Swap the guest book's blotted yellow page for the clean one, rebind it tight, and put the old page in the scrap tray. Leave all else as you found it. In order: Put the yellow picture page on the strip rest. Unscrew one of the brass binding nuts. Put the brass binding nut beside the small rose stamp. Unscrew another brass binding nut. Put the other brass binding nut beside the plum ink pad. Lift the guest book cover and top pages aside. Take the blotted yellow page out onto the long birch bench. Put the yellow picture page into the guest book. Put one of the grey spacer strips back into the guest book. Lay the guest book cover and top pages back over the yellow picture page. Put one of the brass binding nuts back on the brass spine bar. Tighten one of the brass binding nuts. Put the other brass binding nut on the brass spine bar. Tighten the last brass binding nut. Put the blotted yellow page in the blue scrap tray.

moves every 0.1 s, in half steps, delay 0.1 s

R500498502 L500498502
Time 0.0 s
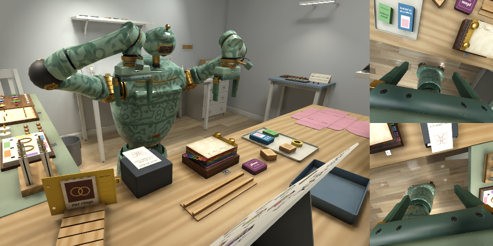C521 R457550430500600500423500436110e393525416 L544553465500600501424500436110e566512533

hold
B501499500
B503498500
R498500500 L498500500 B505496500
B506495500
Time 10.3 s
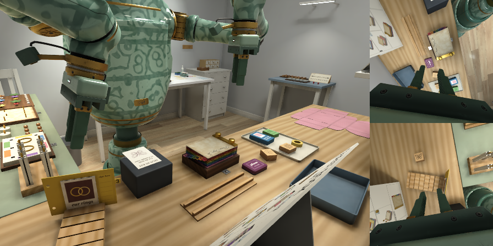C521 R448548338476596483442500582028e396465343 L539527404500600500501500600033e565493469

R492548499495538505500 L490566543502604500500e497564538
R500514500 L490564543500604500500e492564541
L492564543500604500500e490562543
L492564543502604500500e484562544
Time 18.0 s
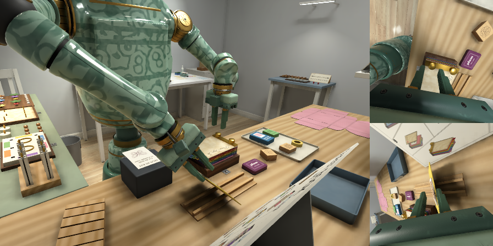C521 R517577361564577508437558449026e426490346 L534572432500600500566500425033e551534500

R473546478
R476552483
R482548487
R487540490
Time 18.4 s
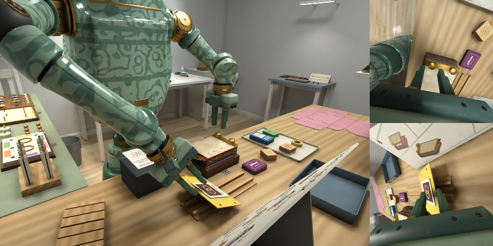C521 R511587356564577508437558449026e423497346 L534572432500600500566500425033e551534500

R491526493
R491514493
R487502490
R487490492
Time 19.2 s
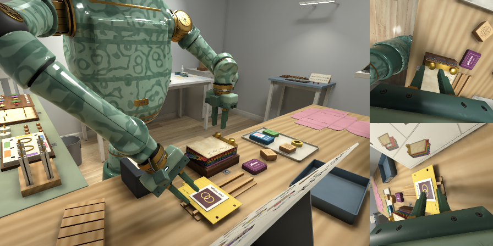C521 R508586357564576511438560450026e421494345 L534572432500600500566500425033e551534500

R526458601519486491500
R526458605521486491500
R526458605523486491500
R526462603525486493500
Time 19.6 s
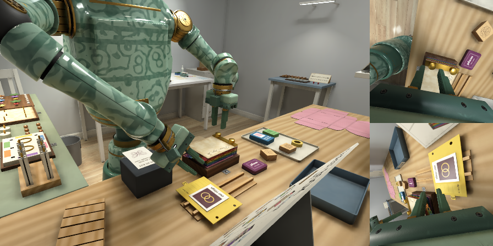C521 R514577378567568528447571454026e425493346 L534572432500600500566500425033e551534500

R526470607525486493500
R526478605523486493500
R523486596521488495500
R518490577517490496500
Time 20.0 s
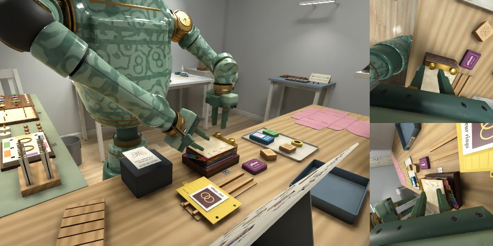C521 R520571401566558547455581462026e435493351 L534572432500600500566500425033e551534500

R510494546510494497500
hold
hold
hold
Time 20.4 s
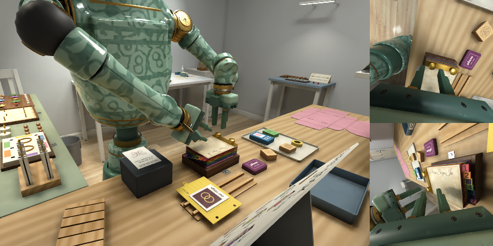C521 R522570409565554553458584466026e438494353 L534572432500600500566500425033e551534500

R500498500
hold
hold
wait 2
R509508509 L500518498500482498500
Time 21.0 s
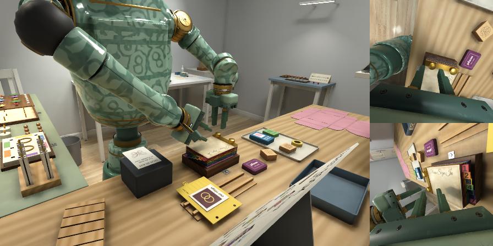C521 R522570409565554553458584466026e438494353 L534572432500600500566500425033e551534500

R518518517 L501536496498466498500
R523522521500498500500 L500542498498474500500
R523522521 L500534500
R518518515 L500518500
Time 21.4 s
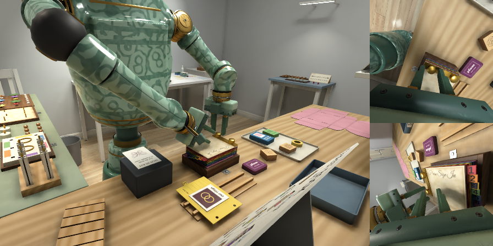C521 R527574413565554553458584466026e444497357 L534580432500600500578500437033e547539502

R509514507 L500506500
R503512505
R500512502
R500508500
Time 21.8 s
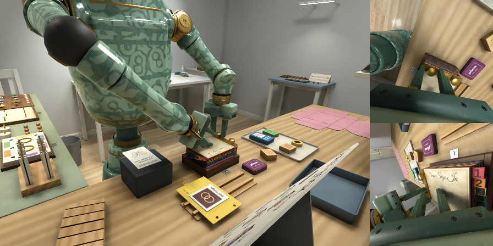C521 R528577414565554553458584466025e446499359 L534581432500600500578500437033e546539502

hold
R500502500498500500500
hold
hold
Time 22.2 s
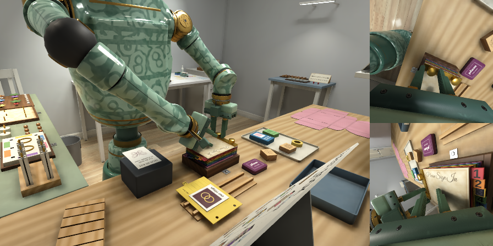C521 R528578414565554553458584465025e445500359 L534581432500600500578500437033e546539502

R500502498500500500500 L500498500500488500467e496502499
Re496506499 L500498500500470500500
L500500500500434500500
L500500500500400500500e504496501
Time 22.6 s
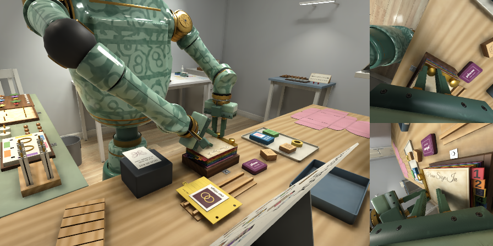C521 R528578414565554553458584466025e445501359 L534581432500600500591500459021e546539502

L500500502498384500500
L500500502498380500500
L500500502500380502500e504498501
L498500502500382502500
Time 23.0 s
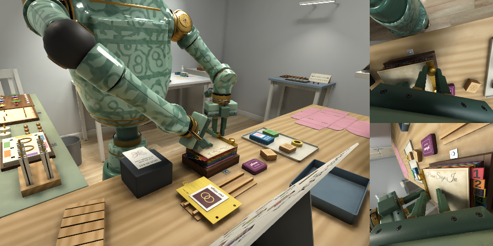C521 R528578414565554554458584466025e445500359 L534581432500600500589500545021e547538502

L498500502498382500500
L498500500498382500500e502496500
L498500500500380502500
L498500500500380502500e502498500
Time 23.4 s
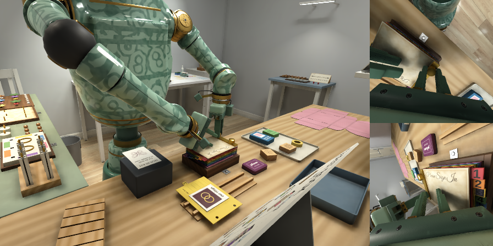C521 R528578414565554554458584465025e445500359 L534580432501600500521500598021e548537502

L498500500498380502500
L498500500498382502500
L498500500498382502500e504498501
L498500500498380500500
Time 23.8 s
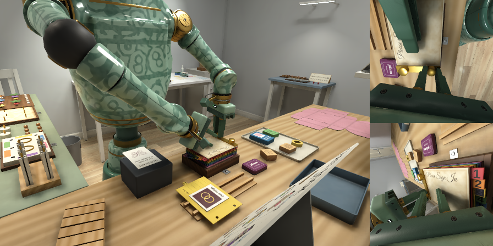C521 R528578414565554554458584465025e445500359 L534580432500600500437500578021e549536502

L498500500498380500500e502498500
L498500500498382502500
L498500500498382502500e500498500
L500500500500380502500
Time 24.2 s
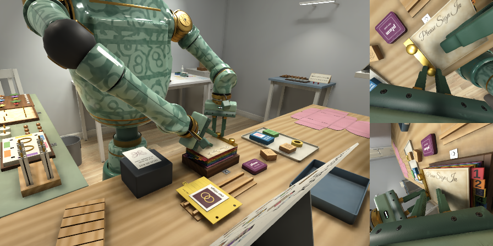C521 R528578414565554554458584465025e445500359 L534580432501600500400501510021e550535502

L500500500500380502500e502498500
L500500500498382500500
L500500500498382500500
L500500500498382502500e502498500
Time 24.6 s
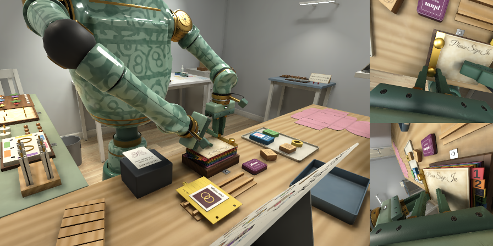C521 R528578414565554554458584465025e445500359 L534580432501600500438500421021e551534502

L500500500498380502500
L500500500498388502500
L500500500500430500500
L500500500500476500500
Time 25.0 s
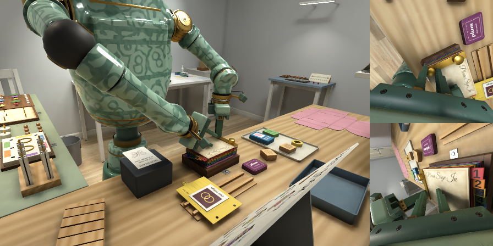C521 R528578414565554554458584465025e445501359 L534580432500600500508500400021e552533501

hold
hold
R500502500 L500500500500512500512e494506501
L500500500500530500500
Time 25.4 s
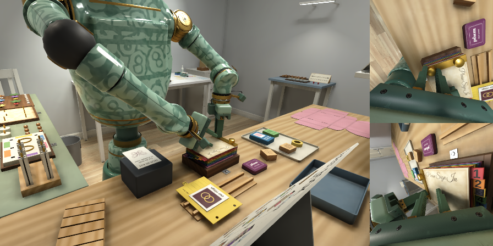C521 R528578414565554553458584465025e445501359 L534580432500600500507500400022e552533502

L500500500500566500500
L500500500500600500500
L500500500500616498500e496506501
L500498500500618498500
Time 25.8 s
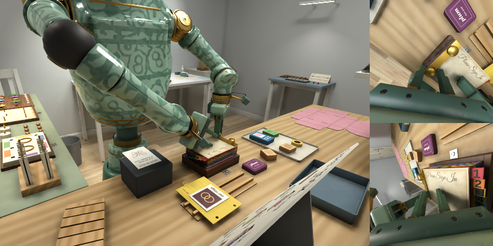C521 R528578414565554553458584465025e445501359 L534581432500600500444500417033e551534502

L500498500502618500500e494506499
L500500500502618500500
L500500502500620498500
L500500502500620498500e496506501
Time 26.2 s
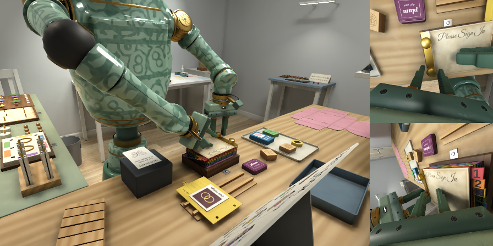C521 R528578414565554553458584465025e445501359 L534580432500600500400500492033e550534502

L500500500502618500500
L500500500502618500500e494506497
L500498500500620498500
L498498500500618498500
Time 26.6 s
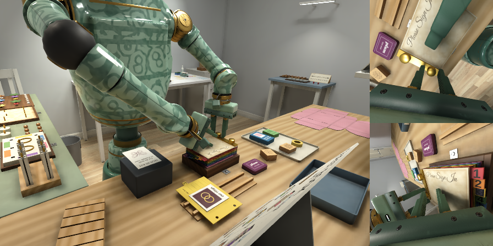C521 R528578414565554553458584465025e445501359 L534580432500600500432500573033e549536502

L500500500502618500500e494506499
L500500500502618500500
L500500500500620500500
L500500500500620498500e494508501
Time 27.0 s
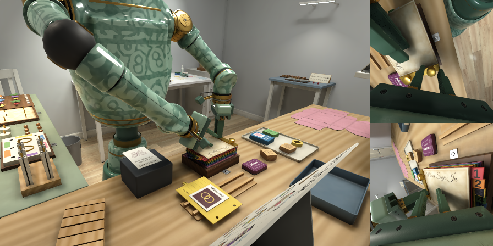C521 R528578414565554553458584465025e445501359 L534580432500600500515500599033e549536502

L500500500500618498500
L500500500500618500500e494506501
L500498500500618500500
L500500500502618500500e494506499
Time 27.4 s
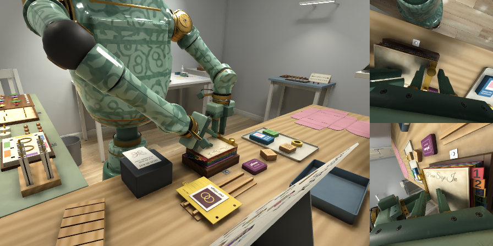C521 R528578414565554553458584465025e445501359 L534580432500600500586500550033e547538502

L500500500502618498500
L500500500500620498500e492508501
L500498502500620500500
L500498502500610500500e494506501
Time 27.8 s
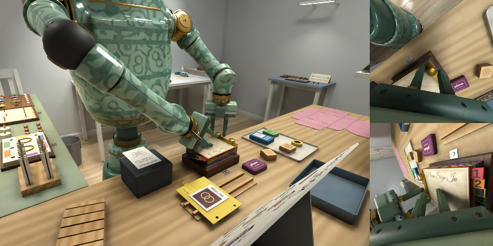C521 R528578414565554553458584465025e445501359 L534580432500600500593500464033e546539502

L500500500500568500500
L500500500500524500500
L500500500500504500500
hold
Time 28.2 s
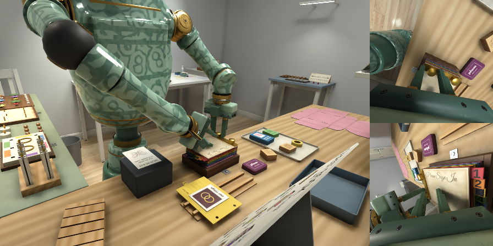C521 R528578414565554553458584465025e445501358 L534580432500600500578500437033e546540502

hold
L500500500500488500467
L500500500500470500500
L500498500500434500500
L500498500500400500500e504496499
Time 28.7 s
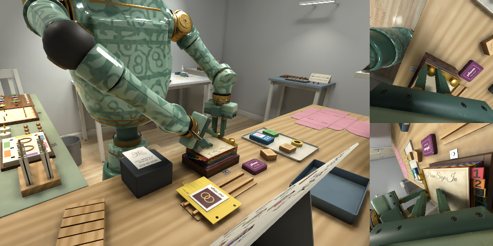C521 R528578414565554553458584465025e445501358 L534581432500600500587500451021e546539502

L500498500498384500500
L500498500498382500500e504496501
L500498500498382502500
L500500500500382502500e504496501
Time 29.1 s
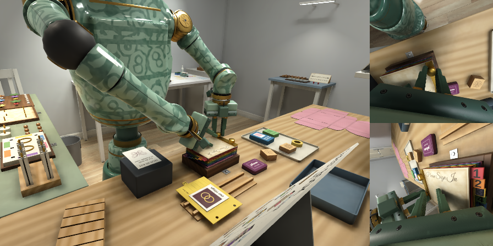C521 R528578414565554553458584465025e445501358 L534580432500600500594500534021e547538502

L500500500500380500500
L498500500498380500500e504496501
L498500500498382500500
L498500500500382502500e504498501
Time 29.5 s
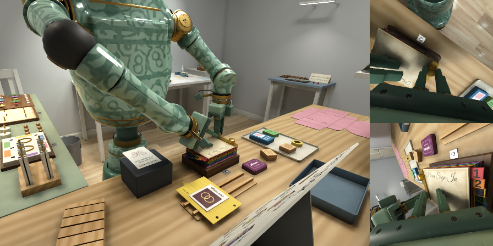C521 R528578414565554553458584465025e445501358 L534580432501600500532500595021e548537502

L498500500498380502500
L500500500498380502500e502496502
L500500500498382502500
L500500500500382500500e502498500
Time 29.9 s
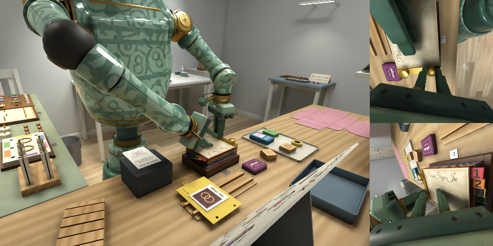C521 R528578414565554553458584465025e445501359 L534580432500600500445500584021e549536502

L500500500500382500500
L500500500498380500500
L500500500498380500500e502498500
L500500500498380500500
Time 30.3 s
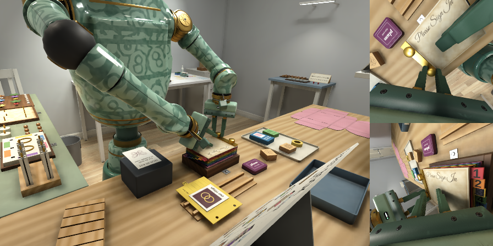C521 R528578414565554553458584465025e445501359 L534580432501600500400501510021e550535502

L500500500498382502500
L500500500498382502500e502498500
L500500500500380502500
L500500500500380500500e502498500
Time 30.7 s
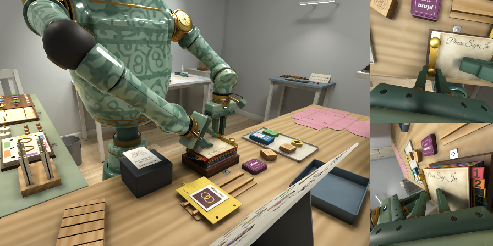C521 R528578414565554553458584465025e445501358 L534580432500600500430500429021e551534502

L500500500498382500500
L500500500498390500500
L500500500498430500500
hold
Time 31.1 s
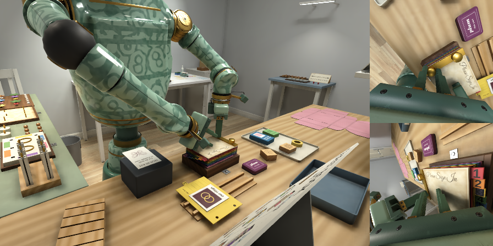C521 R528578414565554553458584465025e445501359 L534580432500600500505500400021e552533502

L500500500500496500500
hold
hold
L500500500500512500512e495506503
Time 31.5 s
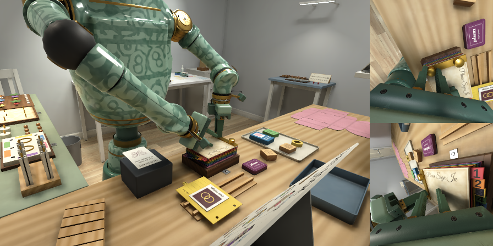C521 R528578414565554553458584465025e445501359 L534580432501600500510500400021e552533502

L500500500500530500500
L498500500500566500500
L500498500500600500500e496504501
L500498500500616500500
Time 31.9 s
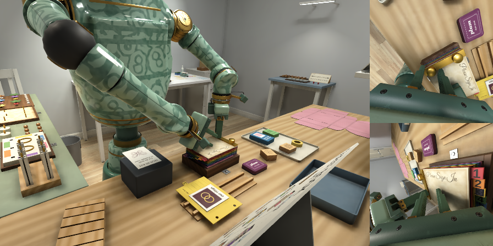C521 R528578414565554553458584465025e445501359 L534580432500600500474500403033e551534502

L500500500502618500500
L500500500502618498500e496506499
L500498500500620498500
L500498502500618500500
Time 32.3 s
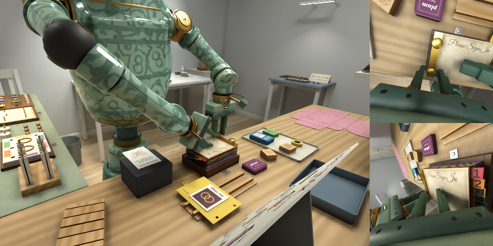C521 R528578414565554553458584466025e445501359 L534580432500600500408500460033e550534502

L500500502502618500500e494506501
L500500500502618498500
L498500500500620498500
L500500500500620500500e494508501
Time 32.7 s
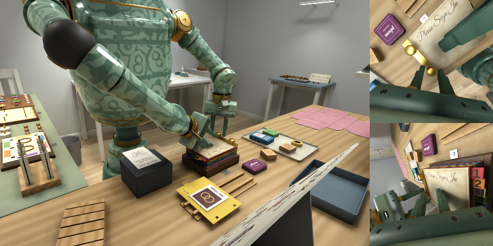C521 R528578414565554553458584465025e445501359 L534580432501600500411500546033e550535502

L500500500502618500500
L500500500502618498500
L500500500500618498500e494506501
L500498500500618500500
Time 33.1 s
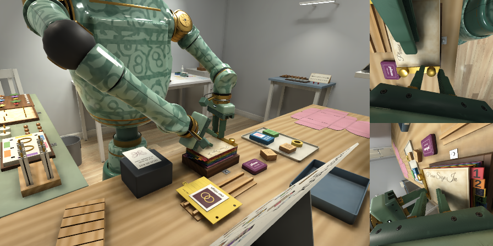C521 R528578414565554553458584466025e445501359 L534580432501600500481500598033e549536502

L500498500500620500500e494506501
L500500500500620500500
L500500500502618498500e492508499
L500500500502618498500
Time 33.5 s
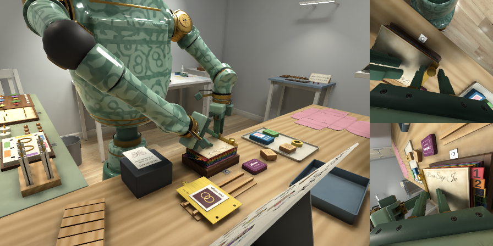C521 R528578414565554553458584465025e445501359 L534580432500600500565500576033e547538502

L498500500500620500500
L500500500500620500500e494508503
L500500502500618500500
L500500500500618498500e492508501
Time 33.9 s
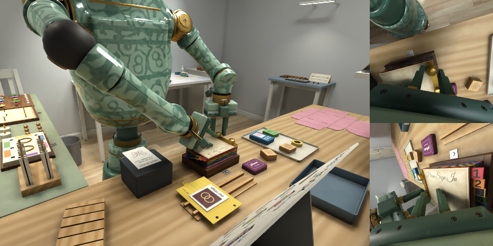C521 R528578414565554553458584465025e445501358 L534580432500600500600500497033e546539502

L500498500500610498500
L500498500502570500500
hold
L500500500
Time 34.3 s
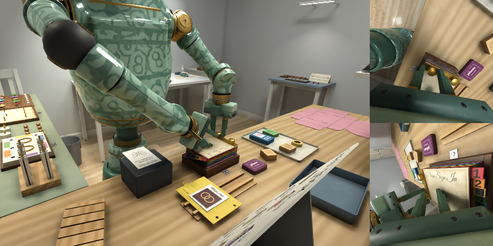C521 R528578414565554553458584465025e445501358 L534580432500600500578500437033e546539502

hold
L500500500500498500467
L500500500500488500500
L500500500498472500500e496504501
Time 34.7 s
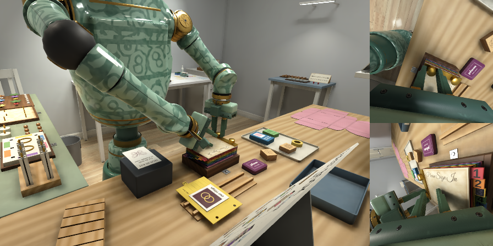C521 R528578414565554553458584465025e445501358 L534580432500600500580500440021e546539502

L500500500498436500500
L500500500500400500500e502496500
L500500500500384500500
L500500500498380500500e506496501
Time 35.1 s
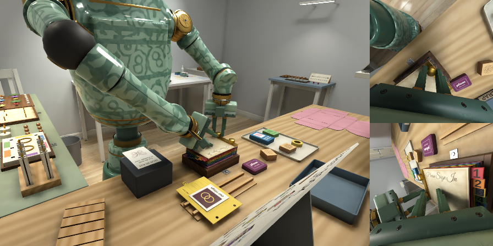C521 R528578414565554553458584465025e445501359 L534580432500600500600500501021e546538502

L500500500498380500500
L500500500498382500500e504496501
L498500500498382502500
L498500500498382502500e502496500
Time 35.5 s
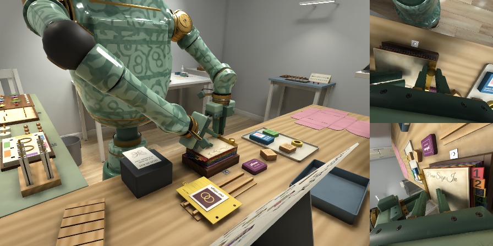C521 R528578414565554553458584465025e445501358 L534580432501600500570500572021e548538502

L498500500500380502500
L498500500500380502500e504498501
L498500500498380502500
L498500500498382500500e502498500
